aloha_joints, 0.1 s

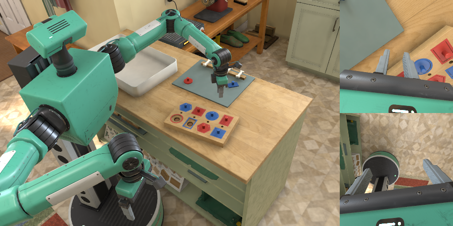R joints 125 60 -107 107 -70 98 -134, 523 -335 1133, 0 0 -100, 0 -100 0, 110. L joints 101 70 -109 104 -88 80 -120, 541 438 916, 0 -1 -100, 46 -89 1, 28. Torso joints 603. Base. Camera 851 -691 1882, -35 65 -68, 92 39 -10
[1.767, 1.228, -1.910, 1.812, -1.534, 1.402, -2.093, 0.26, 2.183, 1.040, -1.867, 1.866, -1.215, 1.712, -2.337, 1.00, 0.603, 0.000, 0.000, 0.000]

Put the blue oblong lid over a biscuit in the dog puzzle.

[1.808, 1.274, -1.949, 1.710, -1.522, 1.411, -2.233, 0.26, 2.188, 1.038, -1.865, 1.861, -1.211, 1.717, -2.338, 1.00, 0.600, 0.000, 0.000, 0.000]
